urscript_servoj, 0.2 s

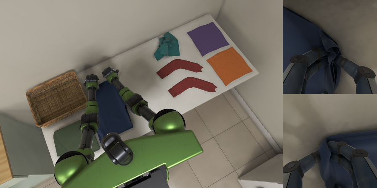R joints -14 41 41 -10 -50 -163, 720 -76 22, -11 0 -99, -99 -1 11, 0, tips 0 -14 143, 12 4 145, -12 3 144. L joints -16 43 37 -12 -49 -159, 719 53 22, -12 0 -99, 99 0 -12, 2, tips 0 12 144, 12 -7 146, -12 -7 145. Torso joints 652. Base. Camera -54 -60 1560, 34 -12 -93, -41 -91 -3
servoj([-0.2397, 0.7183, 0.7191, -0.1683, -0.8686, -2.8398]) # right
rq_move(255) # right
set_thumb([0.000, -0.014, 0.143]) # right
set_index([0.012, 0.004, 0.145]) # right
set_middle([-0.012, 0.003, 0.144]) # right
servoj([-0.2777, 0.7556, 0.6505, -0.2051, -0.8539, -2.7716]) # left
rq_move(250) # left
set_thumb([0.000, 0.012, 0.144]) # left
set_index([0.012, -0.007, 0.146]) # left
set_middle([-0.012, -0.007, 0.145]) # left
set_torso([0.652])
set_base([0.000, 0.000, 0.0000])

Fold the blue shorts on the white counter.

servoj([-0.2400, 0.6790, 0.8358, -0.1623, -0.9428, -2.8542]) # right
set_thumb([0.000, 0.013, 0.128]) # right
set_index([0.012, -0.017, 0.133]) # right
set_middle([-0.012, -0.016, 0.134]) # right
servoj([-0.2789, 0.7137, 0.7753, -0.1959, -0.9336, -2.7891]) # left
rq_move(255) # left
set_thumb([0.000, -0.017, 0.126]) # left
set_index([0.012, 0.018, 0.133]) # left
set_middle([-0.012, 0.015, 0.133]) # left
set_base([0.000, 0.000, -0.0003])
